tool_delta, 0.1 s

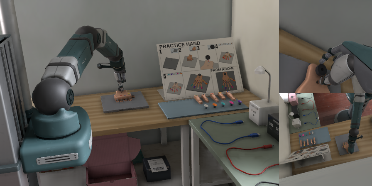R -132 536 1676, 0 100 0, 20 0 98, 15, tips 2 26 125, 27 68 125, 7 45 69. Base. Camera 591, -2 32 95, 100 6 0

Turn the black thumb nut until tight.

R500500500500500500487t498510499i503490498m500500499 B500500500
